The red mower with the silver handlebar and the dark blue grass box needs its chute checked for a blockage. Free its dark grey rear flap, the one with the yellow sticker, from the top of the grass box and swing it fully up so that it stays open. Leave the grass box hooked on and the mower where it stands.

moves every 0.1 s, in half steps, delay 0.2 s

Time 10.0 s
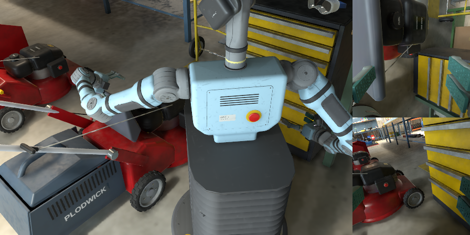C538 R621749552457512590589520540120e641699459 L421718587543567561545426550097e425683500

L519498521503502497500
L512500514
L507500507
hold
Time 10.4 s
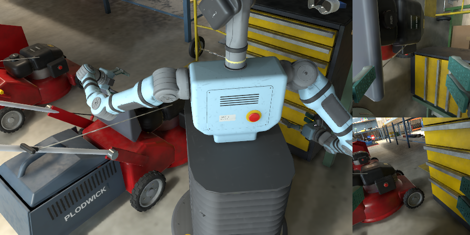C538 R621749552457512590589521540120e641699459 L425717592545566561544425549097e428685504

hold
hold
L494490495500498500524
L488476486
L479456475
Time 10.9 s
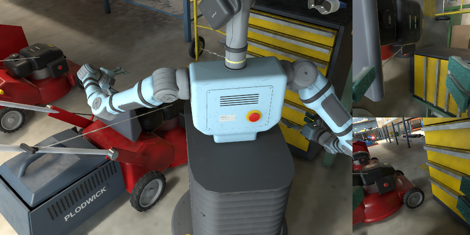C538 R621749552457512590589520540120e641699459 L425717592545565561544425548096e428685503

L473444467
L472432468
L472424471
L477430481
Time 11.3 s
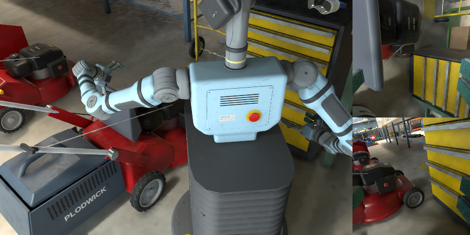C538 R621749552457512590589521540120e641699459 L421707586544566562544425549120e422677497

L483446489
L491470495
hold
L500500500
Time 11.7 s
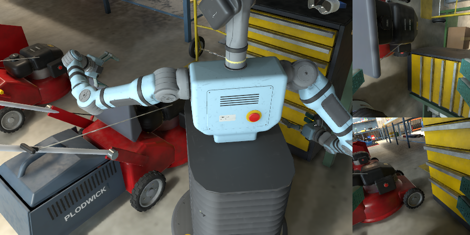C538 R621749552457512590589521540120e641699459 L416694583544566561544425549120e419671497

hold
hold
hold
hold
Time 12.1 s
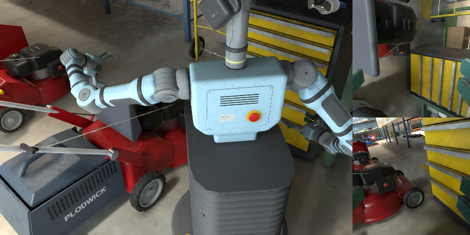C538 R621749552457512590589521540120e641699459 L416694583544565561544425549120e419671497

hold
hold
hold
hold
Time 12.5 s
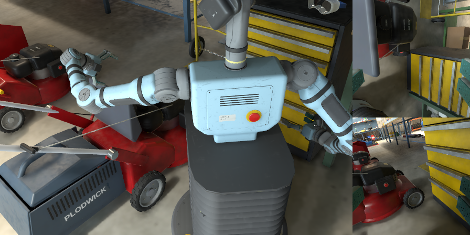C538 R621749552457512590589521540120e641699459 L416694583544565561544425549120e419671497

hold
hold
hold
hold
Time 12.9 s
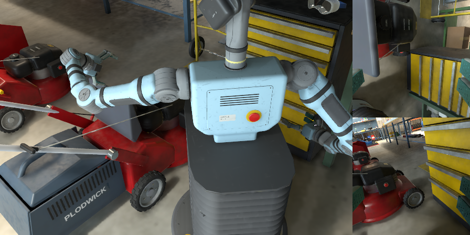C538 R621749552457512590589521540120e641699459 L416694583544565561544425549120e419671497

done
